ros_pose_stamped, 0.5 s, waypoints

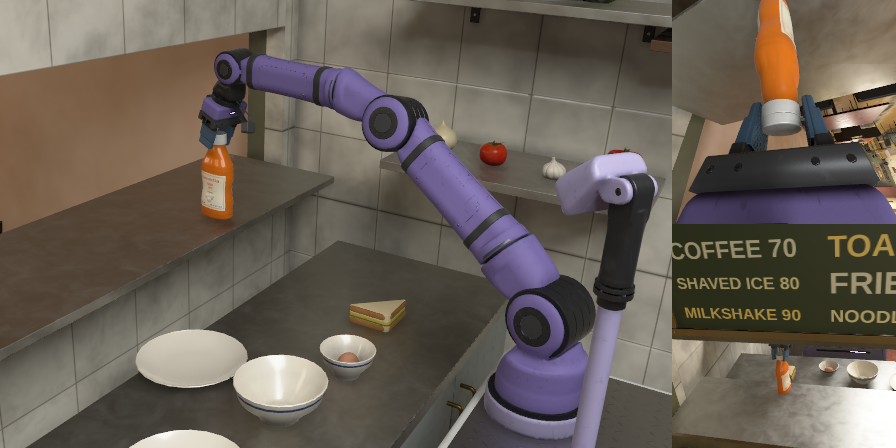R 1076 -214 397, 34 -5 -94, 18 98 1, 43. Camera -6 1253 904, 43 -83 -36, -88 -47 5
pose: {position: {x: 1.0758, y: -0.2143, z: 0.3970}, orientation: {x: 0.089, y: 0.981, z: -0.010, w: 0.174}}
gripper: {position: 0.0428}

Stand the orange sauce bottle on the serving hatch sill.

pose: {position: {x: 1.0739, y: -0.2161, z: 0.3994}, orientation: {x: 0.090, y: 0.981, z: -0.010, w: 0.174}}
gripper: {position: 0.0329}
